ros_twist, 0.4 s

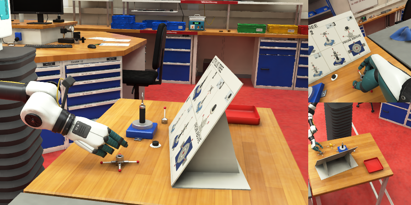R 536 -491 64, 55 59 -59, 74 -68 1, 25, tips 15 19 125, 15 74 126, 6 43 74, -10 41 66, -21 39 60. Base. Camera 619 -1398 437, 2 96 -28, 100 -1 2

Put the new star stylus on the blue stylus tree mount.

twist: {linear: {x: 0.008, y: -0.014, z: 0.002}, angular: {x: -0.01, y: 0.00, z: 0.02}}
gripper: {position: 0.025}
thumb: {thumb_x: 0.000, thumb_y: 0.000, thumb_z: 0.000}
index: {index_x: 0.000, index_y: 0.000, index_z: 0.000}
middle: {middle_x: 0.000, middle_y: 0.000, middle_z: 0.000}
ring: {ring_x: 0.000, ring_y: 0.000, ring_z: 0.000}
little: {little_x: 0.000, little_y: 0.000, little_z: 0.000}
cmd_vel: {linear: {x: 0.000, y: 0.000}, angular: {z: 0.000}}
